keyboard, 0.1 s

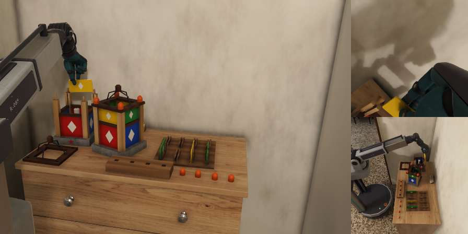R -404 313 1324, 8 100 -3, 7 2 100, 0, tips 15 40 122, 23 54 121, 6 53 123, -8 28 65, -17 31 56. Base. Camera 1492, 1 33 95, 100 -3 0

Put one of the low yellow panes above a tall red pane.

> f2 w1
